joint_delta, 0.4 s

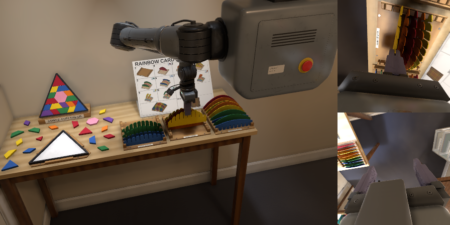R joints -26 136 17 101 -65 36 127, 465 -437 411, 0 0 -100, 0 -100 0, 94. L joints 84 38 -115 116 -65 -17 75, 360 174 101, 0 0 -100, 100 -1 0, 1. Torso joints 654. Base. Camera -777 506 840, 83 -18 -53, -23 -97 -4

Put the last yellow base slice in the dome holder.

L493500498492507496492499 B500500500
